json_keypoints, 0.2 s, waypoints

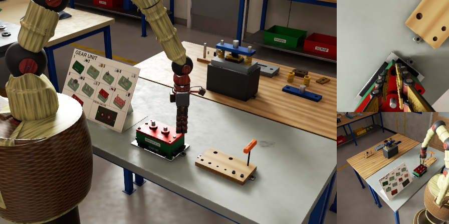R 527 -249 100, 1 0 -100, -71 -71 0, 14. Base. Camera -575 -1124 981, 66 56 -50, 65 -76 0
{"arm": {"points": [525.9, -249.3, 219.7, 538.7, -237.3, 99.8, 514.5, -261.6, 99.7]}, "base": [0.0, 0.0, 0.000]}

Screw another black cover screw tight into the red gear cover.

{"arm": {"points": [525.8, -249.5, 219.3, 533.9, -242.7, 99.3, 519.5, -257.0, 99.2]}, "base": [-0.2, 0.0, 0.000]}
